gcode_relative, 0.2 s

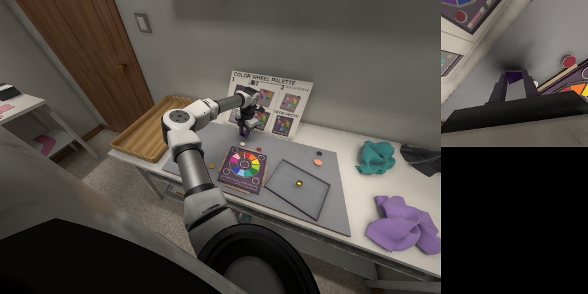R 811 190 807, 1 1 -100, -41 -91 -1, 32. Base. Camera 240 36 1361, 59 30 -75, 46 -89 0

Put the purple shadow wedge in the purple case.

G91 G1 X-19.0 Y-2.9 Z14.9 A0.0 B-0.1 C6.1 S26.1
